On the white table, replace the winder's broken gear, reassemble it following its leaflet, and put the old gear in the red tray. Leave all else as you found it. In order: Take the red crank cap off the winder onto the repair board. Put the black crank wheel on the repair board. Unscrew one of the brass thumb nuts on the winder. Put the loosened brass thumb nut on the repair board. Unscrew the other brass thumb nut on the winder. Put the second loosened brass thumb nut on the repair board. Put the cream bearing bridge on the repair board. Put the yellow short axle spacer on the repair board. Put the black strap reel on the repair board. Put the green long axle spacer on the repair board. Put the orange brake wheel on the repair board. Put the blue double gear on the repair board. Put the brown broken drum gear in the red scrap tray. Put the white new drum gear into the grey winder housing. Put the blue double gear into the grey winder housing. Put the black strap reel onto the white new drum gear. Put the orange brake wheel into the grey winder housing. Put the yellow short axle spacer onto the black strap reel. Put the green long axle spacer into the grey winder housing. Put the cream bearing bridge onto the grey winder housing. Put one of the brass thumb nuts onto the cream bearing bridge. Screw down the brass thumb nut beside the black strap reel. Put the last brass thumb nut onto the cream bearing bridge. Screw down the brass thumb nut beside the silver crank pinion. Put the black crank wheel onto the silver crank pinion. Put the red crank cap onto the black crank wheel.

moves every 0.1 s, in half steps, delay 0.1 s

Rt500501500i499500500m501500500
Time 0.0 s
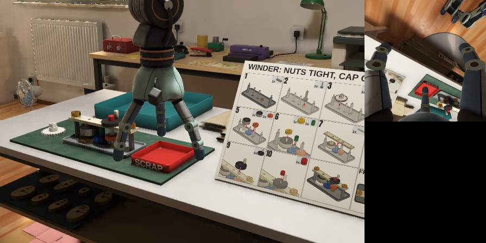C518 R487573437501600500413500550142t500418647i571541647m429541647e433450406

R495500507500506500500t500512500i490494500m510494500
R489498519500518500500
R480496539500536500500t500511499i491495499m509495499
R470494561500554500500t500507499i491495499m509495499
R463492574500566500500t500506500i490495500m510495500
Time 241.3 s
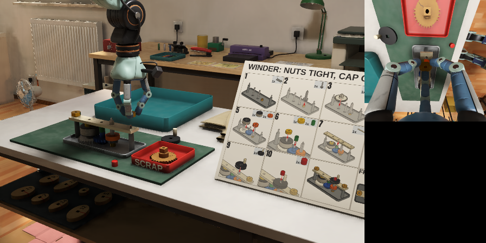C518 R464584527500600501412501452022t500481646i517510646m484509647e416464482

R500504500
R500508500
R500512500
R498512499
R498512499
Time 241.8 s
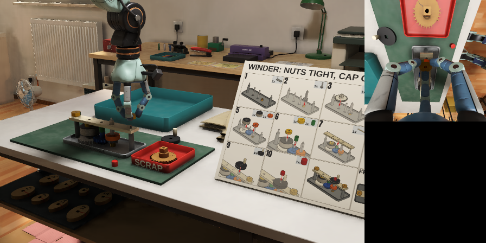C518 R463586527500600501412500452022t500481646i517510646m484509647e417465482

R498510499
R501510498
R500510500m510495496
R500512500
R500512500
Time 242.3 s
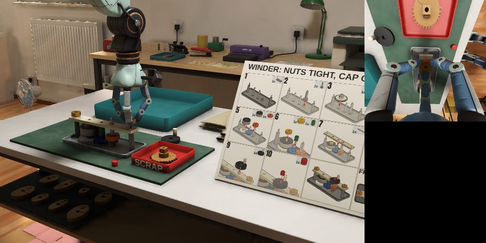C518 R463589527500600501412500452022t500481646i517510646m484510647e418466483

R500512500
R500508500
hold
hold
R501502498502524501500
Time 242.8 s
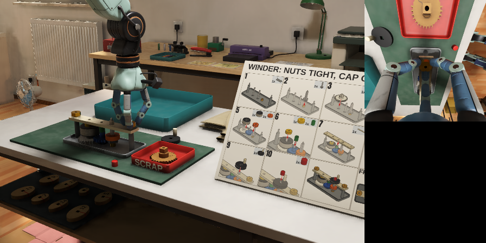C518 R463591527500600501412501452022t500481646i517510646m484510647e418468484

R500500500502554501500
R500500500499584502500i491496496m510493495
R500502500499606502500m509493495
R500500500497618501500
R500500500497616501500t500508496i489496495m510492494
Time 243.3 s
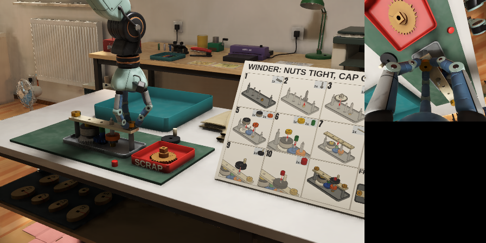C518 R463591527500600501404500529022t500481646i517509646m484510647e419468484

R500500500499620502500t500509496i488495495m512491494
R500500500500618500500i487495494m512491493
R500500500500620500500t500510496
R500500500499618502500
R500500500499618502500m512491494
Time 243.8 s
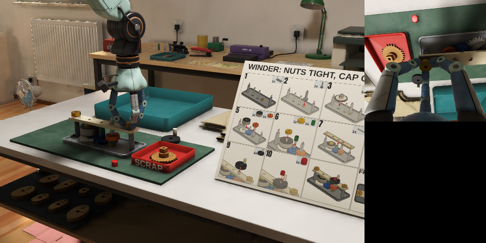C518 R463591527500600501483499599022t500481646i517509646m485510646e419467484

R502500501499620502500
R501500503499620502500
R501500503500620500500
R502500501500616500500
R502500501499618502500
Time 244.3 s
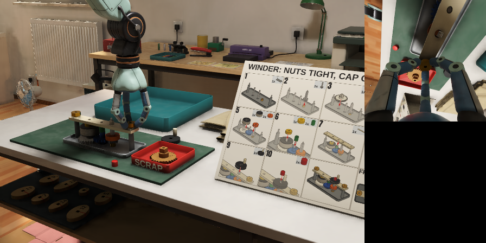C518 R463591527500600501574499567022t500481647i517509646m484509647e419468484

R502500501499620502500
R502500501500620500500
R502500501500618500500
R502500501499618502500i487497495m512492494
R502500501499618502500
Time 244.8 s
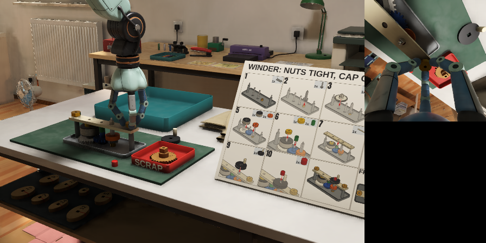C518 R463591527499600501588501453022t500481647i517509646m484509647e419468484

R502500501498618499500
R502500501498618499500
R502500501500618500500
R501500498500618500500
R501500498499616502500
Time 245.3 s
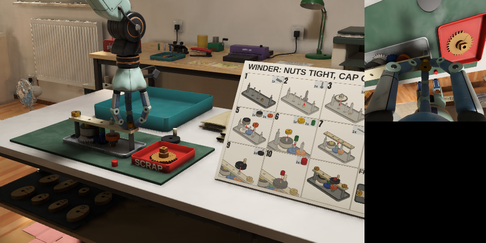C518 R463591527500600501509501400022t500481647i516510646m483509647e419468484

R500500500499592502500
R500500500500568500500t500508497i492496496m510494495
R500500500500536500500t500503499i497499499m504498499
R500500500500512500500t500499500i501500500m499500500
Rt500497500i502502500m497501500
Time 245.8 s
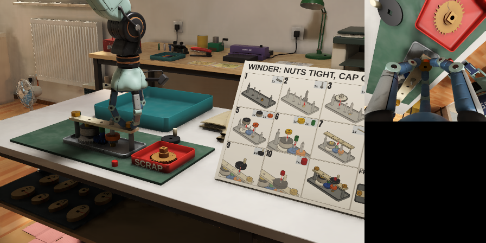C518 R463591527500600501448501415023t500481647i517510646m483510648e419468484

Rt500495500i504503500m495502500
Rt500494500i505504500m494503499
Rt500496500i504502500m496502499
Rm499501499
R500500500500496500500
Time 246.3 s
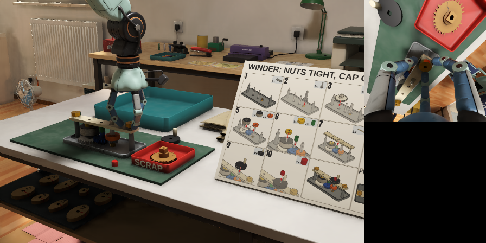C518 R463591527500600501447501415036t500474647i522513646m477513647e419468484

R500500500500476500500
R500500500500450500500
R500500500501418498500
R500500500501396498500
R500500500501384498500
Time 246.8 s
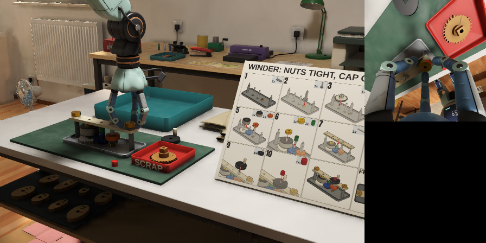C518 R463591527500600501491501400036t500474647i522513646m478513646e419468484

R500500500500380500500
R500500500500380500500
R500500500500382500500
R500500500503382499500
R500500500503382499500
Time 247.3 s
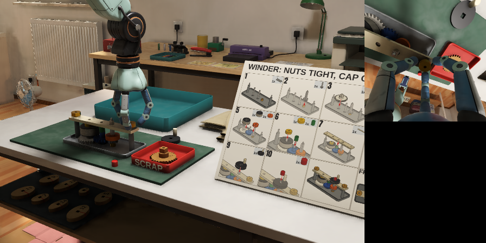C518 R463591527500600501585500448036t500474647i522513646m478513646e419468484

R501498498500382500500
R500498500500382500500
R500500500501382498500
R500500500501384498500
R500500500500380500500
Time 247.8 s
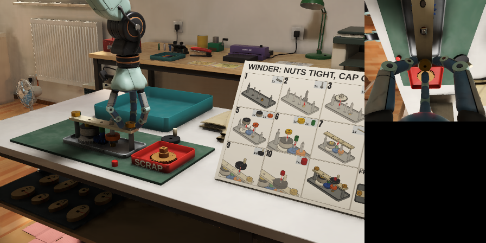C518 R463591527500600501585499553036t500474647i522513646m478513646e418467484

R500500500500382500500
R500500500500382500500
R500500500501380498500
R500500500503380499500
R500500500500382500500
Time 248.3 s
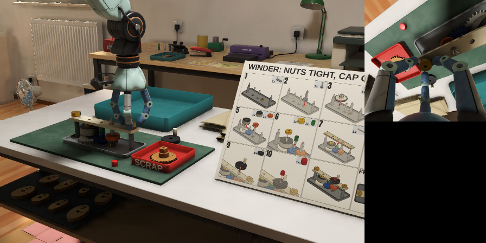C518 R463591527500600501479499598036t500474647i522513646m478513646e418467484

R500500500500382500500
R500500500501384498500
R500500500501382498500
R500500500501382498500
R500500500500380500500
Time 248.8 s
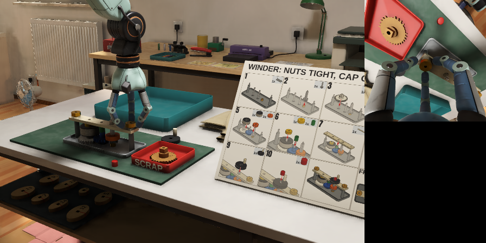C518 R463591527500600501407500536036t500474647i522513646m478513646e418467484

R500500500500384500500
R500500500502406501500
R500500500503432499500t500506500i496498500m504498500
R500500500501464498500
Rt500506499m504498500
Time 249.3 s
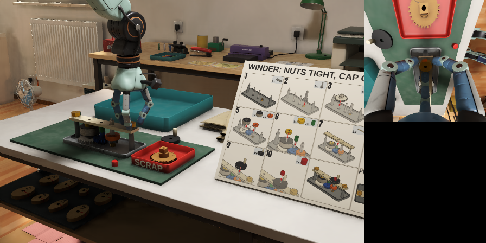C518 R463591527500600501411500454032t500477647i521512646m479512646e419467484

Rt500506500i496498500m504498500
R500500500500500500500t500505500i496498500m504498500
Rt500499500i496497500m500499500
Rt500503499i498498499m503498499
Rt500507496i494496496m508495496
Rt500509496i492495495m510495495
hold
